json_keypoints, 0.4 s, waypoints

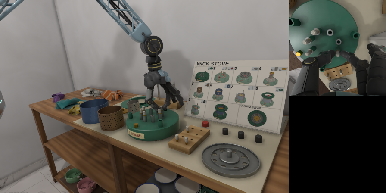R 762 9 117, 6 -1 -100, 99 -9 6, 15, tips 0 -20 175, 30 97 175, 0 18 178, -30 97 175. Camera 294 -674 419, 47 83 -28, 85 -52 -12
{"arm": {"points": [754.6, 9.7, 236.6, 744.1, 10.1, 115.8, 779.0, 7.0, 117.8], "thumb": [0.0, -20.1, 175.3], "index": [30.3, 96.8, 175.3], "middle": [0.0, 18.2, 177.9], "ring": [-30.3, 96.8, 175.3]}}

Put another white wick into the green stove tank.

{"arm": {"points": [754.7, 9.8, 245.4, 741.2, 10.4, 124.4, 782.3, 6.7, 126.9], "thumb": [0.0, -23.4, 175.3], "index": [30.3, 122.7, 158.5], "middle": [0.0, 21.4, 178.0], "ring": [-30.3, 122.7, 158.5]}}
